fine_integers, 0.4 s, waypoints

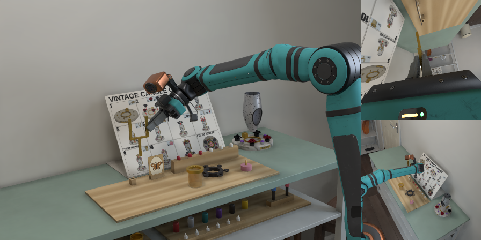R 700 398 985, -9 81 -58, -99 -11 0, 8. Camera -760 833 1424, 90 -34 -27, -36 -93 -4
70048,39833,98454,-17478,15691,9081,753

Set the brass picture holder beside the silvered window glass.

76244,26743,104666,-16749,16191,8742,14
